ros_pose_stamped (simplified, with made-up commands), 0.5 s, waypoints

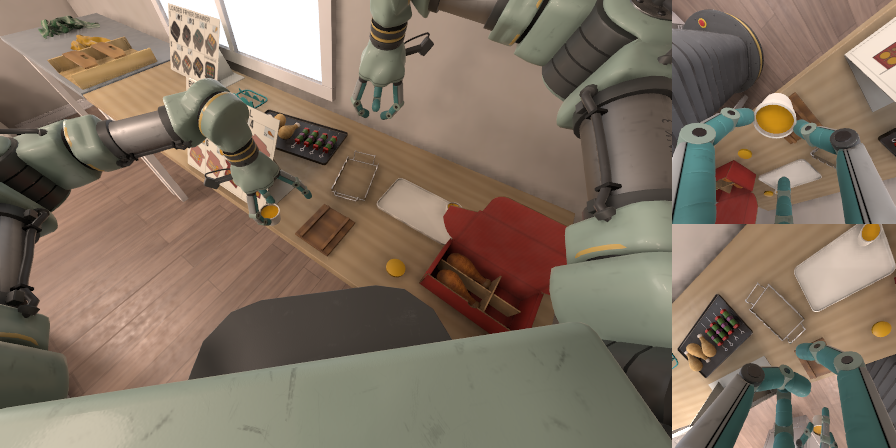R 609 -170 329, 23 -6 -97, -93 27 -24, 29, tips 0 20 117, 21 12 146, -20 12 146. L 469 89 189, -1 -17 -98, 80 59 -11, 83, tips 0 21 148, 41 -22 147, -70 -41 146. Base. Head -8 56. Camera 98 -9 631, 55 -7 -83, -13 -99 0
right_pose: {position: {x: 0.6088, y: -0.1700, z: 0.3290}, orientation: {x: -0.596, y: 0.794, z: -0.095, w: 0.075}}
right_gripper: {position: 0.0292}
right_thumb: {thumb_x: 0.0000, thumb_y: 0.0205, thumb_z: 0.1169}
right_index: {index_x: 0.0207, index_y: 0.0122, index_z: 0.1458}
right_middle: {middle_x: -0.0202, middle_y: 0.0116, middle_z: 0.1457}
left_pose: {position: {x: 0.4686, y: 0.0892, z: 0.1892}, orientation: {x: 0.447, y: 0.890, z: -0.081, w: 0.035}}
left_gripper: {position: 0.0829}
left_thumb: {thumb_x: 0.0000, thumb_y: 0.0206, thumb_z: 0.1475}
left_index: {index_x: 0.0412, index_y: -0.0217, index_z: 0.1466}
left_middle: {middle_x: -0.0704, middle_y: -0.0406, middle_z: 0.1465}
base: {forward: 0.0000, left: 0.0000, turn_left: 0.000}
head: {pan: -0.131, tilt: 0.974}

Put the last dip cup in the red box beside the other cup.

right_pose: {position: {x: 0.5950, y: -0.2142, z: 0.2996}, orientation: {x: -0.596, y: 0.794, z: -0.095, w: 0.075}}
right_gripper: {position: 0.0431}
right_thumb: {thumb_x: 0.0000, thumb_y: 0.0258, thumb_z: 0.1107}
right_index: {index_x: 0.0277, index_y: 0.0157, index_z: 0.1469}
right_middle: {middle_x: -0.0277, middle_y: 0.0157, middle_z: 0.1468}
left_pose: {position: {x: 0.4686, y: 0.0896, z: 0.1893}, orientation: {x: 0.447, y: 0.890, z: -0.080, w: 0.035}}
left_gripper: {position: 0.0683}
left_thumb: {thumb_x: 0.0000, thumb_y: 0.0163, thumb_z: 0.1461}
left_index: {index_x: 0.0353, index_y: -0.0161, index_z: 0.1457}
left_middle: {middle_x: -0.0706, middle_y: -0.0406, middle_z: 0.1464}
base: {forward: 0.0000, left: 0.0001, turn_left: 0.000}
head: {pan: -0.129, tilt: 0.973}
